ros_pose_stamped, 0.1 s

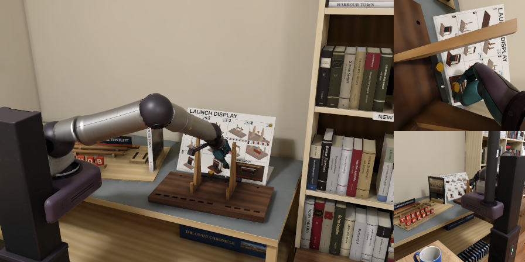R 565 -398 117, 27 -41 -87, 84 54 0, 13, tips 15 26 124, 15 63 125, 7 45 63, -10 43 56, -22 42 50. Base. Camera -788 -826 802, 86 35 -36, 38 -93 -1
pose: {position: {x: 0.5653, y: -0.3984, z: 0.1170}, orientation: {x: 0.464, y: 0.849, z: -0.121, w: 0.223}}
gripper: {position: 0.0125}
thumb: {thumb_x: 0.0150, thumb_y: 0.0264, thumb_z: 0.1243}
index: {index_x: 0.0152, index_y: 0.0629, index_z: 0.1254}
middle: {middle_x: 0.0068, middle_y: 0.0449, middle_z: 0.0626}
ring: {ring_x: -0.0100, ring_y: 0.0433, ring_z: 0.0558}
little: {little_x: -0.0221, little_y: 0.0418, little_z: 0.0504}
base: {forward: 0.0000, left: 0.0000, turn_left: 0.000}

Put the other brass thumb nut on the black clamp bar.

pose: {position: {x: 0.5628, y: -0.4002, z: 0.0908}, orientation: {x: 0.464, y: 0.849, z: -0.121, w: 0.223}}
gripper: {position: 0.0000}
thumb: {thumb_x: 0.0171, thumb_y: 0.0442, thumb_z: 0.1194}
index: {index_x: 0.0180, index_y: 0.0461, index_z: 0.1197}
ring: {ring_x: -0.0101, ring_y: 0.0435, ring_z: 0.0558}
little: {little_x: -0.0217, little_y: 0.0418, little_z: 0.0503}
